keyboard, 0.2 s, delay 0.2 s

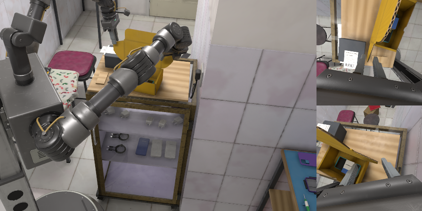R 94 817 1290, -19 82 54, 95 0 32, 70. L -175 791 1381, 17 98 -4, -21 0 -98, 23. Base. Camera 1970, 3 66 75, 100 -5 0

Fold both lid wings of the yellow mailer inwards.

R> a2 f2 w1 L> d1 f4
